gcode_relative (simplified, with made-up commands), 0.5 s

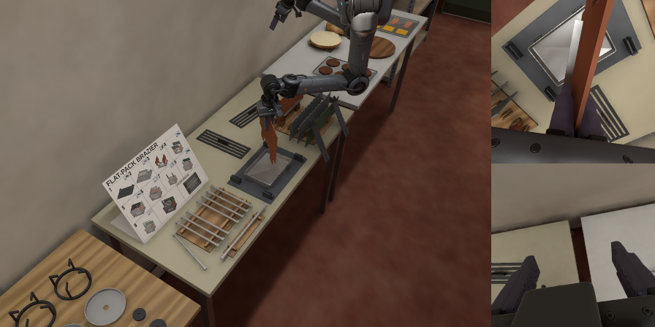R 336 -417 344, 34 -20 -92, -50 -87 0, 94. L 361 340 245, 1 -1 -100, 96 28 1, 7. Base. Camera 361 1755 1389, 5 -72 -69, -100 -7 0

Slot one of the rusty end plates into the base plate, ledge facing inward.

T2 G91 G1 X44.3 Y100.8 Z-39.4 A0.2 B0.9 C33.9 S0.0
